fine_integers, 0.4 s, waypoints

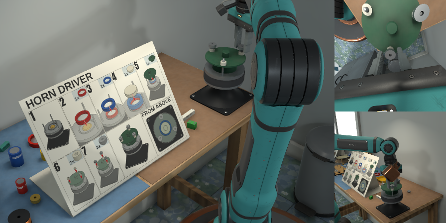R 353 -238 183, 0 0 -100, 100 -7 0, 33. Base. Camera -501 712 818, 65 -50 -58, -61 -79 0
35258,-23837,18269,23008,21389,13,3273,0,0,0

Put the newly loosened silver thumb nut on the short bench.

35244,-23838,18273,23393,20988,-32,1273,15,22,0
